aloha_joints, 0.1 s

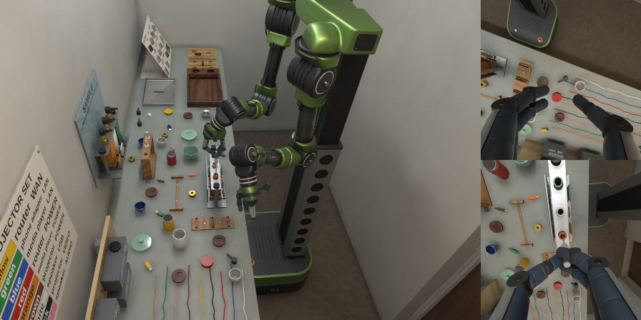R joints -55 9 114 -31 -97 -135, 378 111 285, -2 1 -100, -100 1 2, 0, tips 0 -4 143, 12 2 145, -12 3 145. L joints 31 -14 136 -40 -105 -123, 284 424 276, 0 0 -100, -25 97 0, 36, tips 0 27 145, 12 -26 147, -12 -26 147. Torso joints 829. Base. Camera 465 1187 1288, -13 -71 -69, -99 12 7
[0.544, -0.238, 2.373, -0.692, -1.829, -2.149, 0.28, 0.000, 0.027, 0.145, 0.012, -0.026, 0.147, -0.012, -0.026, 0.147, -0.962, 0.150, 1.992, -0.546, -1.686, -2.364, 0.00, 0.000, -0.004, 0.143, 0.012, 0.002, 0.145, -0.012, 0.003, 0.145, 0.829, 0.000, 0.000, 0.000]

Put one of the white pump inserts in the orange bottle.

[0.543, -0.237, 2.373, -0.692, -1.829, -2.149, 0.28, 0.000, 0.027, 0.145, 0.012, -0.026, 0.147, -0.012, -0.026, 0.146, -0.960, 0.097, 1.900, -0.542, -1.558, -2.287, 0.00, 0.000, 0.001, 0.141, 0.012, -0.003, 0.143, -0.012, 0.001, 0.143, 0.829, 0.000, 0.000, 0.000]
